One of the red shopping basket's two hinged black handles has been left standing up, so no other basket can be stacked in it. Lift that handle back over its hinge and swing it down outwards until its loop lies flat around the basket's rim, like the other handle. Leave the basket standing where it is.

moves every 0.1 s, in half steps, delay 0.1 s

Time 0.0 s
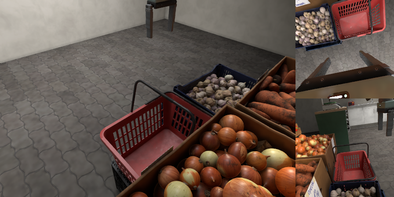C539 R516567436500600500425500434110e513448468

hold
B500498501
B499494504
B497489508
B495483512
B494477515
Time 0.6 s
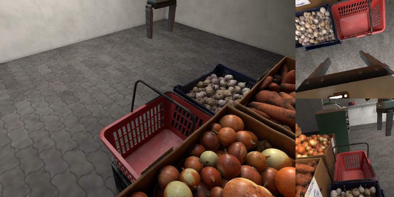C539 R516567434500600500426500432110e512448466

B493471519
B492466523
B491461526
B490456529
B489452532
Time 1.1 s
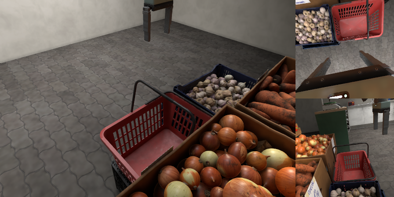C539 R513567428500600500432500427110e507448460

B488448535
B487445537
B486441540
B486438542
B486436543
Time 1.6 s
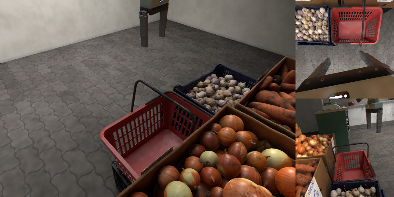C539 R508567414500600500445500417110e496448443

B486434544
B485432545
B485431546
B485431547
B485431547
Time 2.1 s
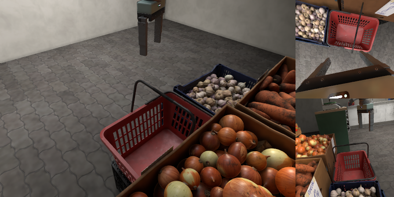C539 R506567398500600500460500408110e489448425

B485431546
B485432545
B486433545
B486435544
B486438542
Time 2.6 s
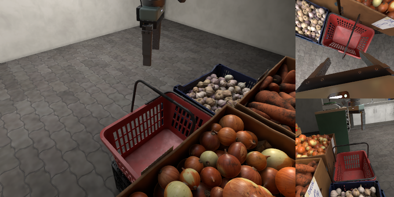C539 R506567383500600500476500403110e486448409

B486441540
B487444538
B488447535
B489451533
B490455530
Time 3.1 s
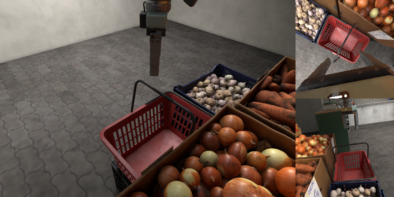C539 R509567370500600500490500400110e485448392

B491460527
B491465524
B492470520
B494475517
B496481513
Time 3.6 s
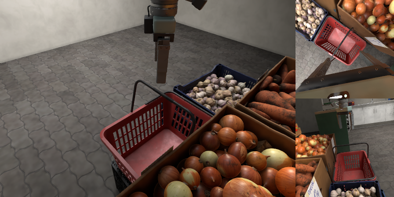C539 R512567361500600500501500400110e486448379

B497487509
B498492505
hold
hold
hold
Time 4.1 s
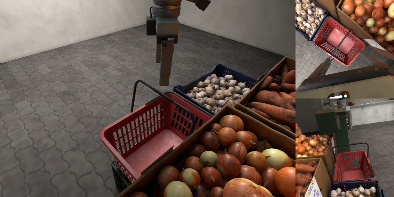C539 R512567360500600500502500400110e486448377

hold
R503500504500514500460
R504500509500528500460
R507500515500532500460
R510500519498532500460
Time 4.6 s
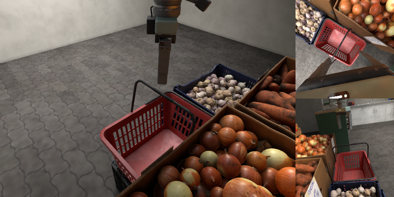C539 R513567361500600500489500401102e487447378

R514500522494532503460
R515502526491534506460
R512502528487534507461
R509502527487532509500
R509502525487532509500
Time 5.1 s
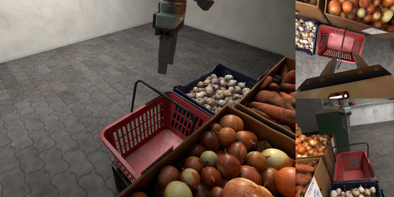C539 R516568368494600492457491410052e497446390

R508500521487532507500
R505500515487534507500e521508524
R505500513489534508500e519512513
R502500510487532509500e514516511
R503500507489530506500e510512508
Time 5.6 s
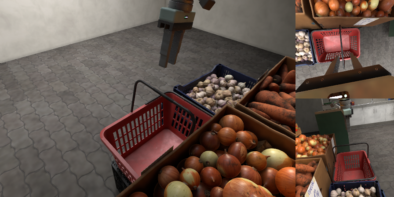C539 R518568372484598485435479427040e502448395

R500500502493520503500e507508503
hold
hold
hold
R500504500
R500516500e498516500
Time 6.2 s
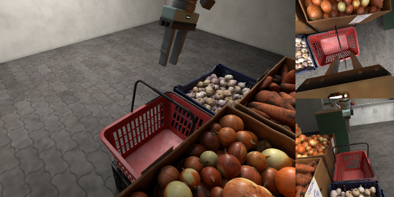C539 R518568373481597483428474436040e504450396

R500532500e498532500
R500546502e502546500
R502550500e502550498
R500548500e500548498
R500542500e500542500
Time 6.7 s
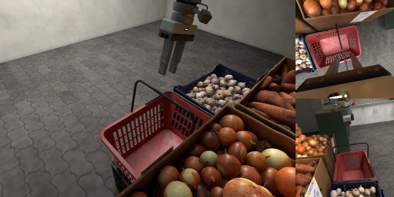C539 R518578373480597483428474436040e504462396

R500540500e500540500
R500538500e500536500
R500526500e498526502
Re499512504
hold
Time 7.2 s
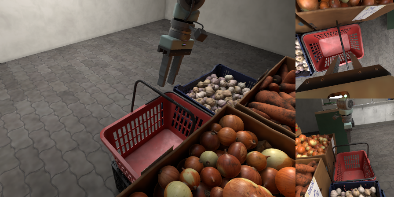C539 R518587373481597483428474436040e504469396

hold
hold
hold
R495516497e490518490
R493532493e482534481
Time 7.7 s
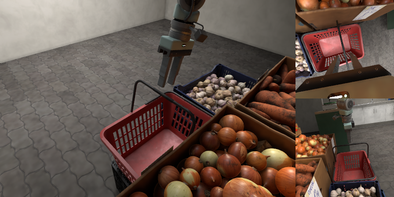C539 R518587373481597483428474436040e504470396

R488542492e486542480
R491544494500502500469e488542482
R493534493e491536485
R493524495
R498512498
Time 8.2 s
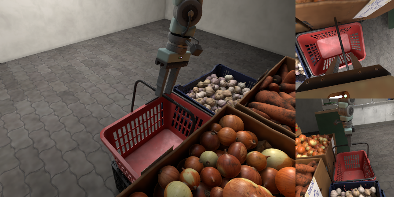C539 R516598371480596483427474437032e500481391

hold
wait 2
R500500500500500500497
hold
hold
R488496488502500498500
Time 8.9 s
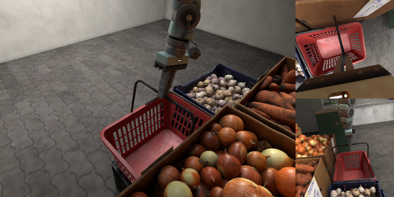C539 R515598371480597483427474436009e500481391

R473494475504500497500
R455494458503500495500
R445500447505500495500
R436506441505500495508e443500446
R434516441505500495500e429514440
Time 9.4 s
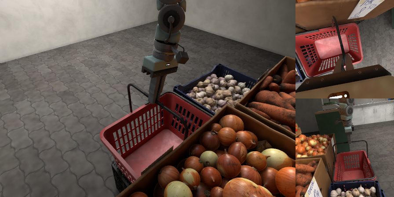C539 R504598360486598487427480435009e490477382

R434526445505502495500
R437536449505502495500
R442544452505502495500e439538438
R445552456507502495500e429552436
R452560460507500493505e422566444
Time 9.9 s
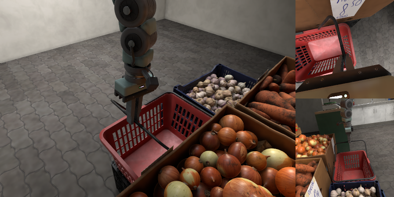C539 R489607347491599492426488434011e476483369

R459566465505500495500e424574456
R468570470503500495500e439580467
R475574474503500493500
R482570483503500493500
R488562488503500495500
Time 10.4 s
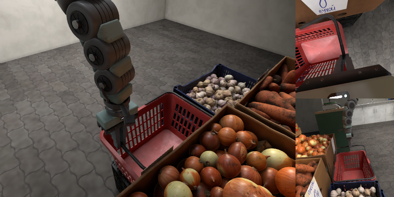C539 R479626338497600497425496434011e458503357

R493554493503500495500
R495546497
R498534498500500498500e488548521
R500524500500500498512e492536520
R500514500e498518509
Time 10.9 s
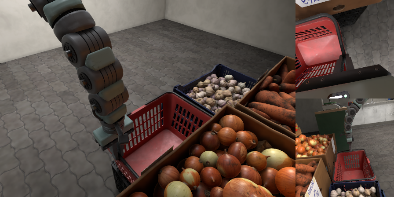C539 R477638337500600500425500434010e452520359

hold
hold
hold
hold
hold
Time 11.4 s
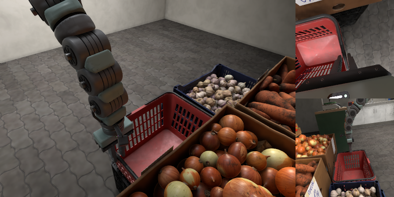C539 R477639337500600500425500434023e451522360

hold
R502480500500500500540
R502458500500500500540
R501434496500500500540
R502420498502500500540
R498414498502500500540
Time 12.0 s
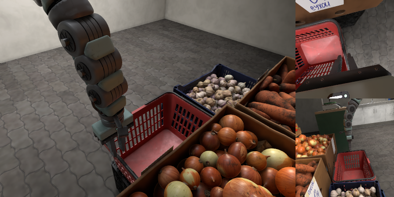C539 R478626337500600500425500434032e453506355

R498420498502500500540
R498438500502500502540e492444502
R500456502502500502540e487466507
R502476502502500500540e491482504
R500492500502500500540
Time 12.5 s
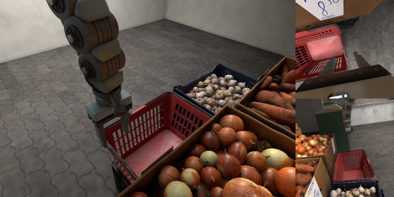C539 R478612337500600500425500434077e452492355

R500500500500500500533
hold
hold
hold
hold
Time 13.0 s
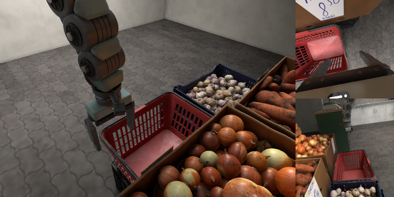C539 R478612337500600500425500434110e452492355

hold
hold
hold
hold
hold
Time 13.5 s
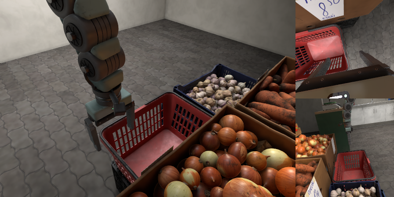C539 R478612337500600500425500434110e452492355

hold
hold
hold
hold
hold
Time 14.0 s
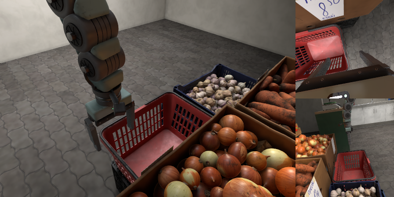C539 R478612337500600500425500434110e452492355

done
